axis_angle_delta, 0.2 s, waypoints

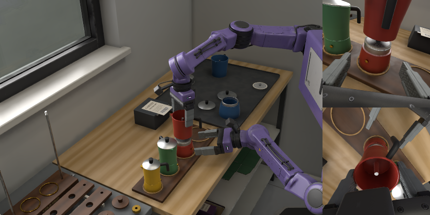R 586 6 172, 0 0 -100, -49 87 0, 79. L 523 16 61, 96 -17 -24, -18 -98 0, 94. Camera 592 1180 940, 5 -85 -52, -100 -3 -5

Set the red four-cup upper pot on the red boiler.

right position: 0.0 0.0 0.0; rotation: 0.08 0.80 -0.60 0.4; gripper: 6.9
left position: 0.0 0.0 0.0; rotation: -0.30 -0.95 0.05 0.3
